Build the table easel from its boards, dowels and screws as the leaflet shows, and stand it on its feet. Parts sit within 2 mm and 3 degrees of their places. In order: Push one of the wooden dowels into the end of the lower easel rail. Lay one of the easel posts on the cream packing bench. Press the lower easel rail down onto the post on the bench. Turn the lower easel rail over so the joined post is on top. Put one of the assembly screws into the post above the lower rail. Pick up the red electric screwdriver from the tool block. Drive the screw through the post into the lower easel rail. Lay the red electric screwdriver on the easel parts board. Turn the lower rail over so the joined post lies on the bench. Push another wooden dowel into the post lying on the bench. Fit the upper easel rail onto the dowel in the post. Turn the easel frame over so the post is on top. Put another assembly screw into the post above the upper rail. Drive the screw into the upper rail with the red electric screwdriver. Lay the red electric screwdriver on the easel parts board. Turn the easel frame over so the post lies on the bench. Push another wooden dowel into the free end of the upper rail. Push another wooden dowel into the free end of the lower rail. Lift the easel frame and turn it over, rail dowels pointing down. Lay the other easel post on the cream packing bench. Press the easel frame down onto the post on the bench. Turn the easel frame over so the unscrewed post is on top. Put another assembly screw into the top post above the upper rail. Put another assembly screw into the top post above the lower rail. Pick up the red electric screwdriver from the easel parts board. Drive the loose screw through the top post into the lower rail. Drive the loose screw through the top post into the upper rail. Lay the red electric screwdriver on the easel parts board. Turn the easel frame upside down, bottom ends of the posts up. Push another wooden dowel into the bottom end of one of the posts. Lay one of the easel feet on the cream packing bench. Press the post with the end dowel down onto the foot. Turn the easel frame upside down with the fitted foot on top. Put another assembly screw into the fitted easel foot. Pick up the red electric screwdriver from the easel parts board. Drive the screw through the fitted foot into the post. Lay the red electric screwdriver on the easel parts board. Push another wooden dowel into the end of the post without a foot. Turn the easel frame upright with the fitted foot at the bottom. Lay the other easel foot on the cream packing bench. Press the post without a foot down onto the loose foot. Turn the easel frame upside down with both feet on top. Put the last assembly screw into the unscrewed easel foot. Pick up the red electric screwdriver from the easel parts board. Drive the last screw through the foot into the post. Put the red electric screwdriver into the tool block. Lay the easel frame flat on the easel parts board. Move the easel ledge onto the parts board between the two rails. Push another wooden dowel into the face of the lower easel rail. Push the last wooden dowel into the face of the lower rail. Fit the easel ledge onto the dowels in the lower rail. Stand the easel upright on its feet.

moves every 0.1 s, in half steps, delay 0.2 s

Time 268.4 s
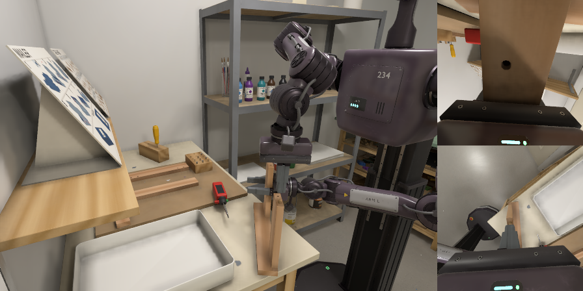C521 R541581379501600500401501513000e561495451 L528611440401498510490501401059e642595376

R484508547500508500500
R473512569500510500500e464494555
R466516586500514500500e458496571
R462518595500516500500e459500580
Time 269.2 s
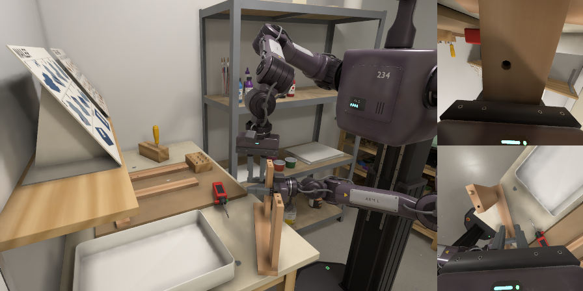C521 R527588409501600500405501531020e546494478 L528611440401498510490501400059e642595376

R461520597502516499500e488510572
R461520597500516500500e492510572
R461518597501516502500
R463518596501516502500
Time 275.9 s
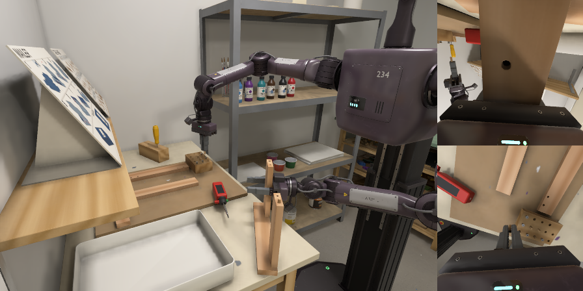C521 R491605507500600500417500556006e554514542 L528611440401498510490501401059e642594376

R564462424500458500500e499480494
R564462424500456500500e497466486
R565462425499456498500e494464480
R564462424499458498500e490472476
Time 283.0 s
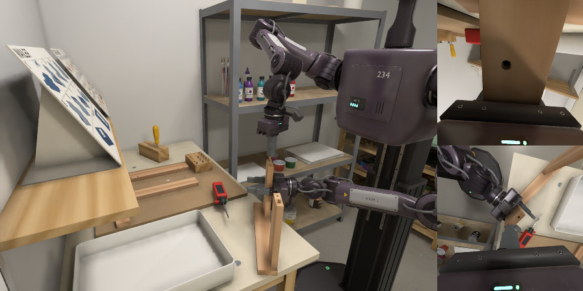C521 R547584441499600502426500433000e548486509 L528611440401498510490501401059e642594376

R502526499
R502530499
R502534499
R502536499
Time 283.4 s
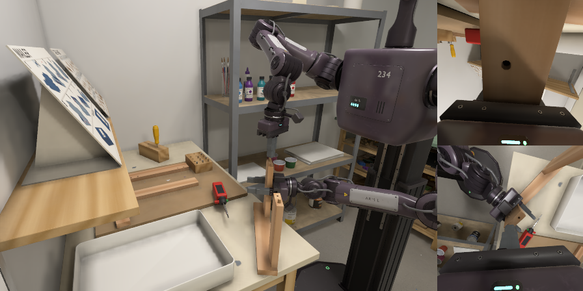C521 R547586441498600502426500433000e548487508 L528611440401498510490501401059e642594376

R502538499
R502540499
R502540499
hold
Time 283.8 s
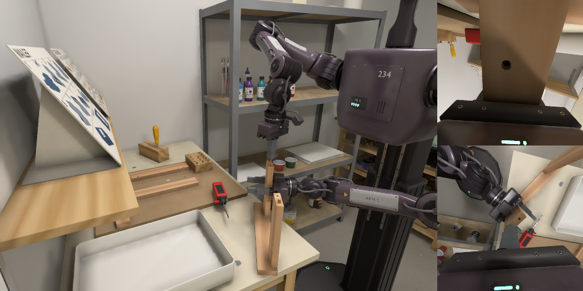C521 R547587441498600502426500433000e547488507 L528611440401498510490501401059e642594376

R499500498500500500510 L499500498
R499500498500500500505
R501502497
hold
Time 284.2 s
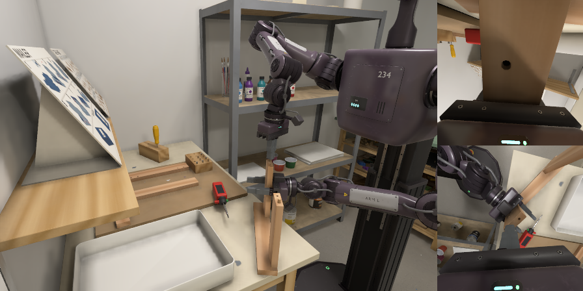C521 R547587441498600502426500433000e547488507 L528611440400499510490501400059e642595376

hold
hold
R503498501
R503496501
R503494501
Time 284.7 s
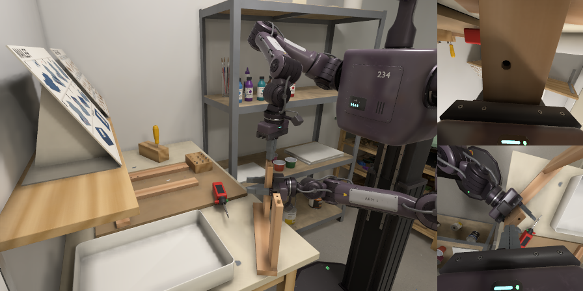C521 R547587441498600502426500433000e547488508 L528611440400499510490501400059e642595376

R504490498
R504490498
R503492501
hold
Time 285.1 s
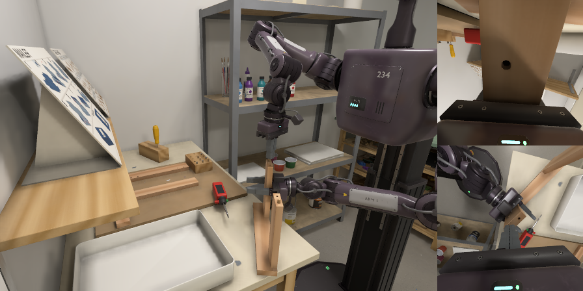C521 R547586441498600502426500433000e548488508 L528611440400499510490501400059e642595376

R502498499
hold
hold
hold
Le473490487
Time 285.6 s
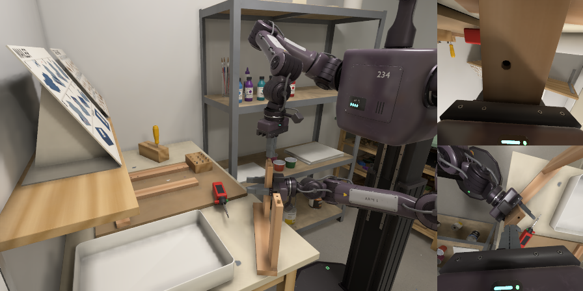C521 R547585441498600502426500433000e548487508 L528611440400499510490501400059e642595376

Le449480477
Le441476474
Le439472478
Le437470483
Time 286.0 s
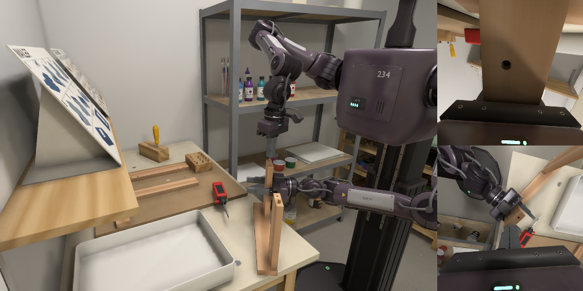C521 R547585441498600502426500433000e548487508 L528611440400499510490501400059e634591372

Le439468487
Le439466491
Le440462498
Le440462502
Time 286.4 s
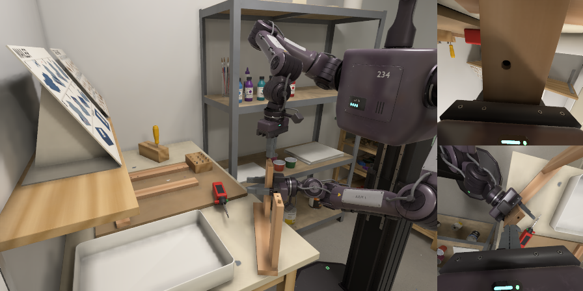C521 R547585441498600502426500433000e548487508 L528612440400499509491501400059e621584369

Le442460506
Le445460511
Le449460515
L500498500
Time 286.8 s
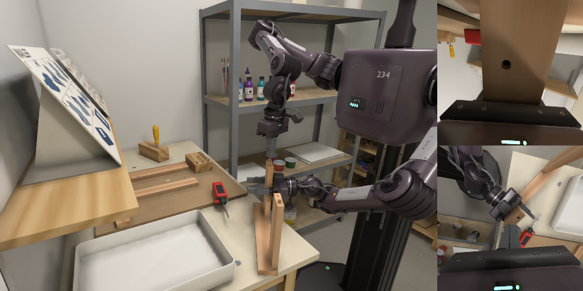C521 R547585441498600502426500433000e548487508 L528612440400499509491501400059e608576370

hold
hold
R502492499 L500492500
R501484502500502500540 L502486499
R492480511498506501540 L504472498498502501500e507498483
